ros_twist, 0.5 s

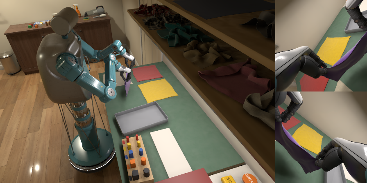R 414 -35 188, 0 1 -100, 98 -19 0, 0, tips 15 31 123, 21 45 124, 3 44 124. L 478 144 186, 0 0 -100, -93 36 0, 0, tips 16 -33 124, 21 -46 124, 3 -45 125. Base. Camera 263 -1308 1033, 14 79 -60, 97 -22 -6

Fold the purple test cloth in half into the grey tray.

right_twist: {linear: {x: -0.014, y: 0.087, z: 0.014}, angular: {x: -0.02, y: 0.00, z: -0.36}}
right_gripper: {position: 0.000}
right_thumb: {thumb_x: 0.000, thumb_y: 0.000, thumb_z: 0.000}
right_index: {index_x: 0.000, index_y: 0.000, index_z: 0.000}
right_middle: {middle_x: 0.000, middle_y: 0.000, middle_z: 0.000}
left_twist: {linear: {x: 0.062, y: 0.059, z: 0.017}, angular: {x: 0.01, y: 0.00, z: -0.43}}
left_gripper: {position: 0.000}
left_thumb: {thumb_x: 0.000, thumb_y: 0.000, thumb_z: 0.000}
left_index: {index_x: 0.000, index_y: 0.000, index_z: 0.000}
left_middle: {middle_x: 0.000, middle_y: 0.000, middle_z: 0.000}
cmd_vel: {linear: {x: 0.000, y: 0.000}, angular: {z: 0.000}}
